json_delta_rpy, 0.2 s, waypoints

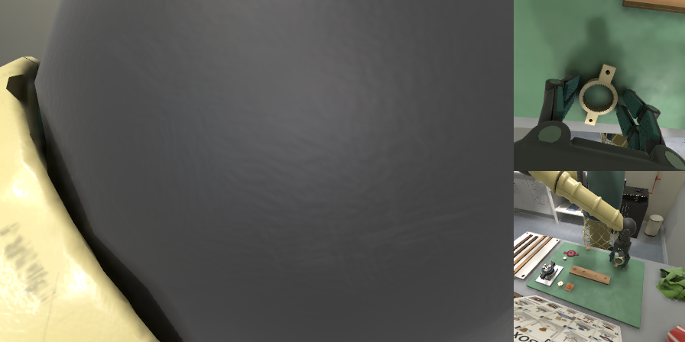R 681 68 854, 0 0 -100, -53 -85 0, 75. Base. Camera 498 -362 1361, 49 35 -80, 70 -71 12

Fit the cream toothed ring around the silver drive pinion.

{"arm": {"position": {"x": 0.4, "y": 0.8, "z": -0.2}, "grip": 0.55}}
